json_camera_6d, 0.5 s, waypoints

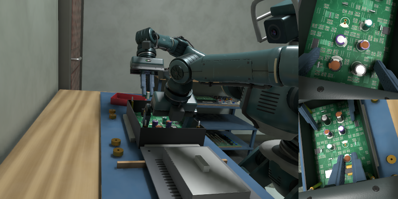R -5 -23 742, 3 96 -28, -97 -4 -23, 14. L 46 84 646, -19 75 64, 97 4 23, 110. Base. Camera 272, 10 -96 -24
{"right": {"position": [-0.005, -0.023, 0.742], "rotation": [0.235, -0.278, -0.931, -0.971, -0.037, -0.234], "gripper": 0.014}, "left": {"position": [0.046, 0.084, 0.646], "rotation": [-0.148, -0.664, 0.733, 0.971, 0.042, 0.233], "gripper": 0.110}, "base": [0.000, 0.000, 0.000]}

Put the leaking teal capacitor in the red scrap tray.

{"right": {"position": [-0.059, -0.057, 0.851], "rotation": [0.233, -0.278, -0.932, -0.972, -0.032, -0.233], "gripper": 0.000}, "left": {"position": [0.045, 0.099, 0.649], "rotation": [-0.152, -0.653, 0.742, 0.973, 0.034, 0.230], "gripper": 0.110}, "base": [0.000, 0.000, 0.000]}
